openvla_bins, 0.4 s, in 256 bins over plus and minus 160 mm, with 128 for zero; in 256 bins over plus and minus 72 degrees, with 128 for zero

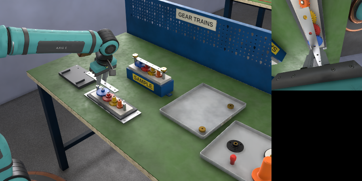R -154 -44 1370, -17 66 74, -75 40 -53, 21. Camera 834, -5 -83 -56

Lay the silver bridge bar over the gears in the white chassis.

143 145 120 128 128 128 1
